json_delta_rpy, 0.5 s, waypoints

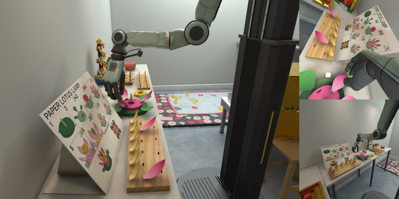R 521 -135 127, -12 -24 -96, 57 78 -27, 17, tips 19 38 148, 31 75 150, 8 75 150, -14 49 78. Base. Camera 572 877 517, -18 -91 -38, -98 20 0

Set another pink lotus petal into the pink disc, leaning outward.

{"arm": {"position": {"x": -40.0, "y": 63.2, "z": 32.2}, "rotation": {"roll": -4.9, "pitch": 2.3, "yaw": 35.2}, "grip": 0.16, "thumb": {"thumb_x": 0.0, "thumb_y": -0.2, "thumb_z": 0.0}, "index": {"index_x": 0.0, "index_y": 0.1, "index_z": 0.0}, "middle": {"middle_x": 0.0, "middle_y": 0.1, "middle_z": 0.0}, "ring": {"ring_x": 0.0, "ring_y": -0.6, "ring_z": 1.5}}, "base": {"forward": -0.1, "left": 0.0, "turn_left": 0.0}}
